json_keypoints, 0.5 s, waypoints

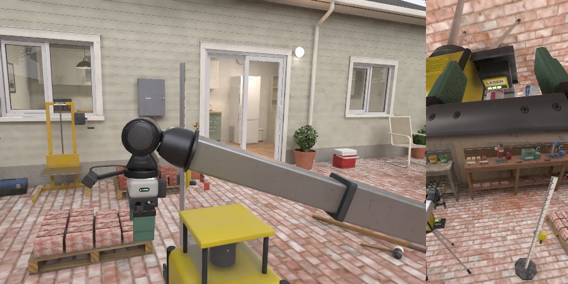R 959 -273 1069, 4 2 -100, -4 -100 -2, 94. Camera 1034 312 1335, -36 -92 -16, -93 36 2
{"arm": {"points": [954.9, -275.6, 1189.0, 961.7, -216.0, 1070.4, 957.3, -329.9, 1067.7]}}

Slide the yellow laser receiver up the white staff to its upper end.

{"arm": {"points": [860.5, -476.2, 1161.2, 917.3, -408.3, 1062.2, 884.9, -514.5, 1036.4]}}
